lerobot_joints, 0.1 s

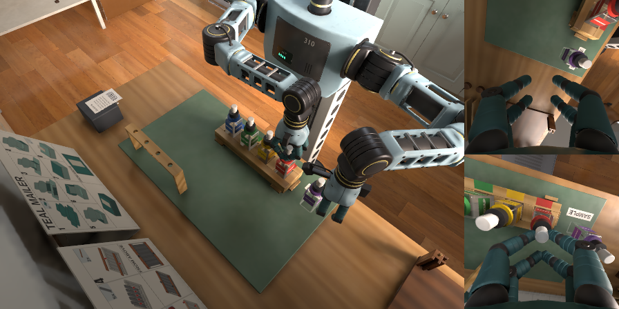R joints 95 -16 -85 74 -87 94 166, 351 177 971, 1 2 -100, -26 97 2, 13, tips 18 -14 130, 19 15 131, -19 5 127, -19 -5 127. L joints 113 74 -97 105 -80 103 -128, 432 364 1026, -1 0 -100, -94 -35 0, 30, tips 19 24 131, 19 -23 131, -19 -23 131, -19 23 131. Torso joints 652. Base. Camera 803 404 1659, -40 -40 -83, -71 70 1
{"right_j1.pos": 94.7, "right_j2.pos": -16.5, "right_j3.pos": -84.6, "right_j4.pos": 73.8, "right_j5.pos": -87.2, "right_j6.pos": 93.9, "right_j7.pos": 165.7, "right_grip.pos": 12, "right_thumb_x.pos": 18.1, "right_thumb_y.pos": -14.3, "right_thumb_z.pos": 129.9, "right_index_x.pos": 18.6, "right_index_y.pos": 15.0, "right_index_z.pos": 130.8, "right_middle_x.pos": -18.6, "right_middle_y.pos": 5.5, "right_middle_z.pos": 127.3, "right_ring_x.pos": -18.6, "right_ring_y.pos": -5.3, "right_ring_z.pos": 127.4, "left_j1.pos": 112.7, "left_j2.pos": 74.3, "left_j3.pos": -97.1, "left_j4.pos": 105.2, "left_j5.pos": -80.2, "left_j6.pos": 103.0, "left_j7.pos": -127.8, "left_grip.pos": 27, "left_thumb_x.pos": 18.8, "left_thumb_y.pos": 23.5, "left_thumb_z.pos": 130.8, "left_index_x.pos": 18.6, "left_index_y.pos": -23.1, "left_index_z.pos": 130.9, "left_middle_x.pos": -18.6, "left_middle_y.pos": -22.9, "left_middle_z.pos": 131.0, "left_ring_x.pos": -18.6, "left_ring_y.pos": 22.8, "left_ring_z.pos": 131.0, "t1.pos": 651.8, "forward.pos": 0.0, "left.pos": 0.0, "turn_left.pos": 0.0}

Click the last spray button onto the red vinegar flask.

{"right_j1.pos": 95.3, "right_j2.pos": -16.5, "right_j3.pos": -84.1, "right_j4.pos": 73.8, "right_j5.pos": -87.0, "right_j6.pos": 94.4, "right_j7.pos": 165.8, "right_grip.pos": 0, "right_thumb_x.pos": 18.2, "right_thumb_y.pos": 1.6, "right_thumb_z.pos": 122.8, "right_index_x.pos": 18.6, "right_index_y.pos": -10.8, "right_index_z.pos": 117.9, "right_middle_x.pos": -18.6, "right_middle_y.pos": -8.5, "right_middle_z.pos": 119.5, "right_ring_x.pos": -18.6, "right_ring_y.pos": 8.5, "right_ring_z.pos": 119.8, "left_j1.pos": 112.8, "left_j2.pos": 74.3, "left_j3.pos": -97.0, "left_j4.pos": 105.1, "left_j5.pos": -80.1, "left_j6.pos": 103.1, "left_j7.pos": -127.8, "left_grip.pos": 28, "left_thumb_x.pos": 18.8, "left_thumb_y.pos": 23.4, "left_thumb_z.pos": 130.8, "left_index_x.pos": 18.6, "left_index_y.pos": -23.2, "left_index_z.pos": 130.8, "left_middle_x.pos": -18.6, "left_middle_y.pos": -23.2, "left_middle_z.pos": 131.0, "left_ring_x.pos": -18.6, "left_ring_y.pos": 22.2, "left_ring_z.pos": 131.0, "t1.pos": 651.4, "forward.pos": 0.1, "left.pos": 0.0, "turn_left.pos": 0.0}
